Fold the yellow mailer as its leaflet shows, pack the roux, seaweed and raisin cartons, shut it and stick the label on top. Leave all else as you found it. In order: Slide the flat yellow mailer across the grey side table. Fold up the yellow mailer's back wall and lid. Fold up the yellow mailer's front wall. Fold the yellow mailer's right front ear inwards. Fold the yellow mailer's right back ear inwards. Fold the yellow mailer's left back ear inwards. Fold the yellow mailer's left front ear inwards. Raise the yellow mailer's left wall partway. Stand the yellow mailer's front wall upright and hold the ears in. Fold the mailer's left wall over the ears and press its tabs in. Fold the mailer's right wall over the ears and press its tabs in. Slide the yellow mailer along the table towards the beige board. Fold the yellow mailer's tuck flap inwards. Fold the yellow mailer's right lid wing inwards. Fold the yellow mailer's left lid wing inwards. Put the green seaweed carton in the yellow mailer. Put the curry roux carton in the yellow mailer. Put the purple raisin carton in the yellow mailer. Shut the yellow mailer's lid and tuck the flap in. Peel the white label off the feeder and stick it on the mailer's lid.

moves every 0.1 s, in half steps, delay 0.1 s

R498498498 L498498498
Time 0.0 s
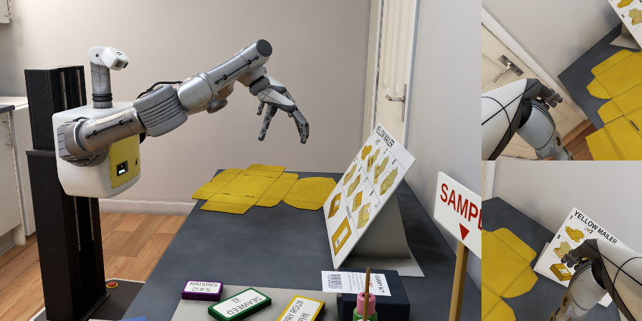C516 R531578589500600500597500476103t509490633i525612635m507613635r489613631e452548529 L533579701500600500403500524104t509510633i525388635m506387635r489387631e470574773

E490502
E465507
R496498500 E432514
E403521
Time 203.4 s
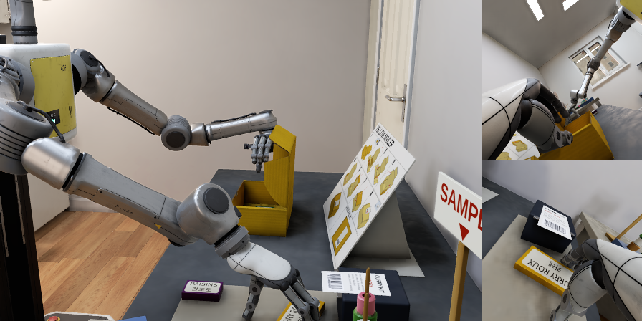C516 R518627437509599504589493455103t509490633i525611635m507612635r488613632e407544444 L514606616485559420510581558023t515469635i525430635m506429635r489429631e442590668

R506500499506500513500
R501498502
hold
R496498502t500502501i500501500m500498500r500498500
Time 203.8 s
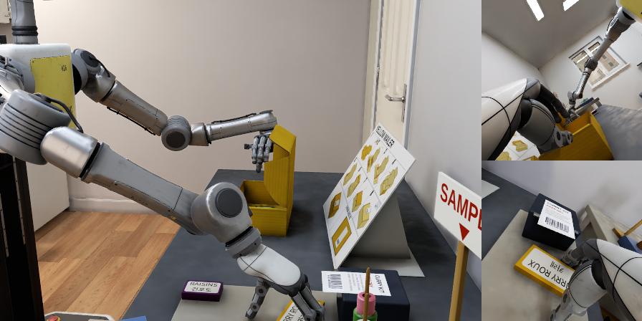C516 R519628437504600507590500455103t509490633i525611635m507613635r488613632e411542447 L514606616485559420510581558023t515469635i525430635m506429635r489429631e442590668

Rt500503501m500499500r500497500
Rt500507502i500498501m500498500
Rt500510502i500494501m500497500
Rt500507501i500495501r500497500
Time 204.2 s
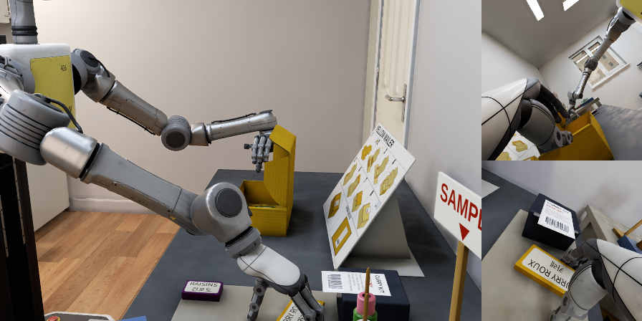C516 R519628437504600507589500455097t510496635i525608636m507611635r488610632e411542447 L514606616485559420510581558023t515469635i525430635m506429635r489429631e442590668

Rt499507501i500496501m500496500r500495500
Rt499505501
Rt499505501i500500499m500497501r500497500
Rt499504500
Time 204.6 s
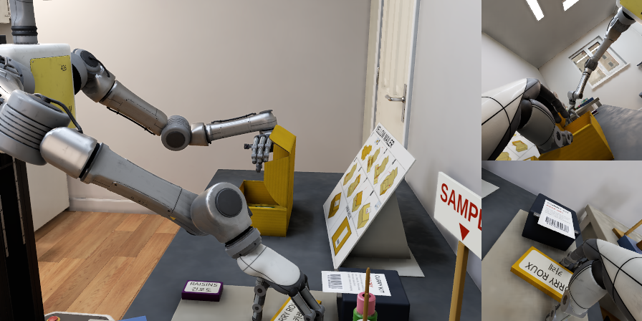C516 R519628437504600507589500455085t511503636i524601638m507608635r488605631e411542447 L514606616485559420510581558023t515469635i525430635m506429635r489429631e442590668

Rt499503500
Rt498501500
Rt498500500
Rt498500500
Rt498500500
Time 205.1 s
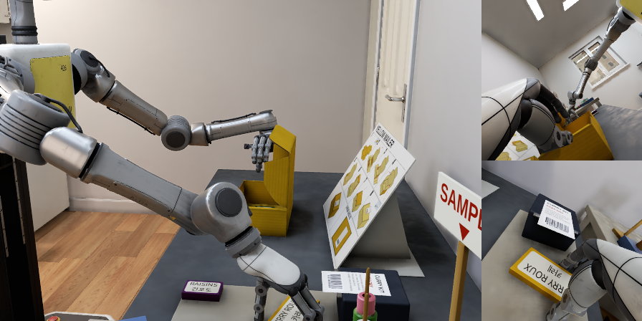C516 R519627437504600507589499455081t511505637i524598638m507607636r488605631e411542447 L514606616485559420510581558023t515469635i525430635m506429635r489429631e442590668

Rt498500500
Rt498500500
Rt498501500
Rt498501500
Rt498500500
Rt498500500
Rt498500499
Rt498500499
Rt498500499
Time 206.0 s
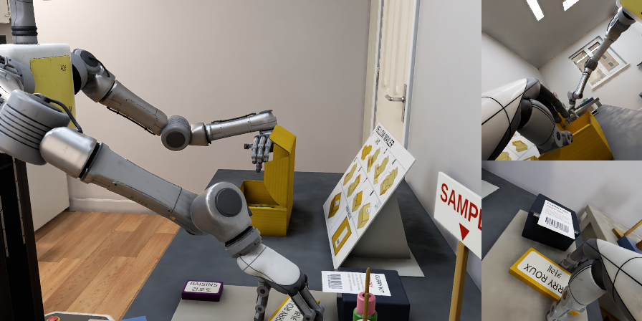C516 R519627437504600507589499455080t511506637i524598638m507607636r488605631e411542447 L514606616485559420510581558023t515469635i525430635m506429635r489429631e442590668

Rt498500500
Rt498500500
Rt498501500m500498500r500499500
Rt498501500
Rt498501500
Rt498500500
Rt498500500
Rt498500500
Rt498501500
Rt498500499
Rt498500499
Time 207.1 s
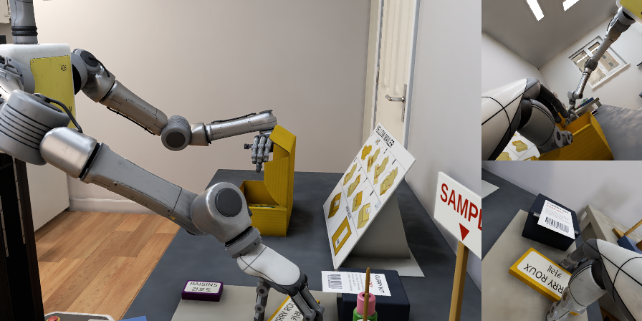C516 R519627437504600507589499455080t511506637i524598638m507607636r488604631e411542447 L514606616485559420510581558023t515469635i525430635m506429635r489429631e442590668

Rt498500499
Rt498500500
Rt498501500i500504499
Rt498501500
Rt498501500
Rt498501500
Rt498501500
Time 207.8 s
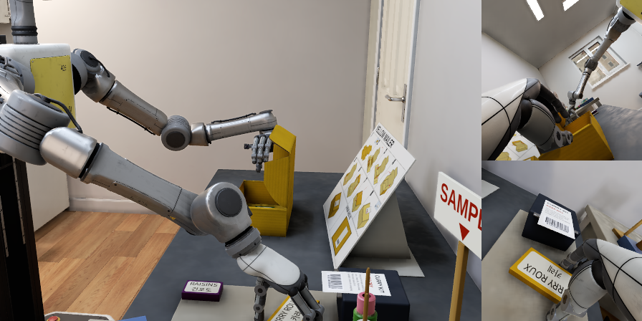C516 R519627437504600507589499455079t511506636i524597639m507607636r488604631e411542447 L514606616485559420510581558023t515469635i525430635m506429635r489429631e442590668

Rt498501500
Rt498501500
Rt498501500
Rt498500499
Rt498500499
Rt498500499
Rt498501500
Rt498501500i500504498m500498500
Rt498501500i500504498
Rt498501500i501504498
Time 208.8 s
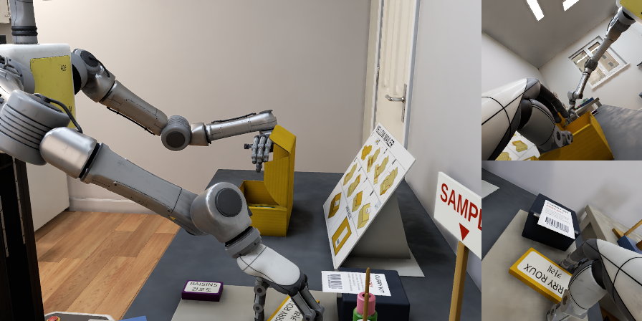C516 R519627437504600507589499455078t511507636i524597639m507606635r488604631e411542447 L514606616485559420510581558023t515469635i525430635m506429635r489429631e442590668

Rt498501500i501504498
Rt498501500i501504498
Rt498501499i500504498r500499500
Rt498500499i500504498 L498496501
Rt498500500i500504498r500501500 L499496503
Rt498501500i500503498m500498500r500501500 L499496503499500498500
Rt499502500i500503498m500497500
Rt499502499i500503498
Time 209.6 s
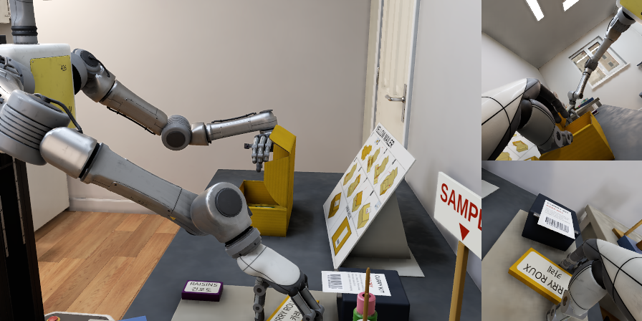C516 R519627437504600507589499455077t511507636i524596639m507605635r488604631e411542447 L514605617486559420511581558023t515469635i525430635m506429635r489429631e442590668

Rt498501500r500503500
Rt498487498i501509497m500503500
Rt498486498i501510498m500505500r500503500
Rt498487498i501510499m500507500r500503500
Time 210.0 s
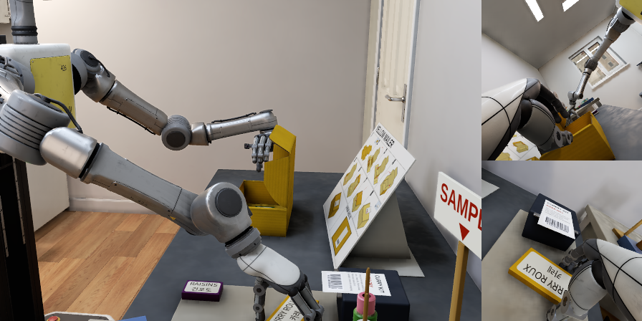C516 R519627437504600507589499455084t511503635i524602636m507605635r488607632e411542447 L514605617486559420511581558023t515469635i525430635m506429635r489429631e442590668

Rm500506500r500503500
Rm500505500
Rt500498500i500501500m500504500r500502500
R497496503499500498500t500497499i500502499m499505499r500503500
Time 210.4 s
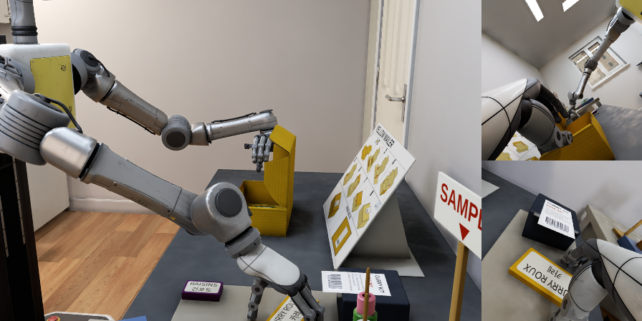C516 R519628437504600507589499455101t509493634i525610636m507612635r488610632e411542447 L514605617486559420511581558023t515469635i525430635m506429635r489429631e442590668

R495494504498500495500r500503500
R492490501495500489500i500503499m499500500
R486486504493500485500t500499500m500498501
R481476506493500484500m501497501
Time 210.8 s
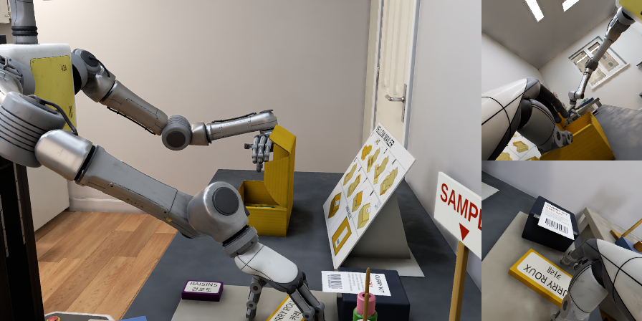C516 R518626437509599504589493455103t509491633i525609636m506615635r488613632e406544444 L514605617486559420511581558023t515469635i525430635m506429635r489429631e442590668

R480464505493500485500
R486450502
R492440501502498504500
R499432503505500511500
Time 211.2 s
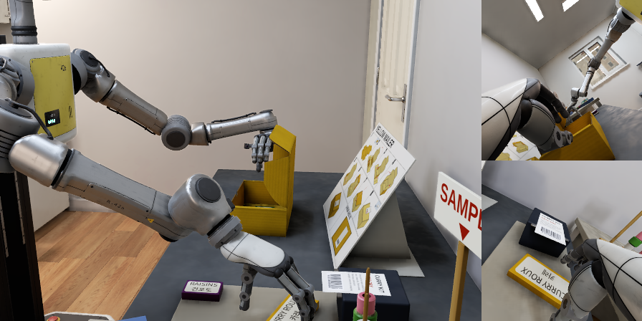C516 R515619437517598500588484456103t509490633i525611635m507613636r488613632e400543440 L514605617486559420511581558023t515469635i525430635m506429635r489429631e442590668

R499438503506500513500e520442506
R499462503504500509500
R498486501502500504500
hold
